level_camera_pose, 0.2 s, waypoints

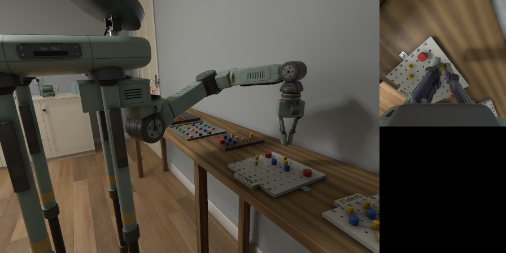R 346 295 791, -1 100 0, 98 1 -19, 9. Base. Camera 383, -1 28 96, 100 4 0
R586574448499600500598501481009 B500500500

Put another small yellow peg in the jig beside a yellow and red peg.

R589575437499600500598500481000
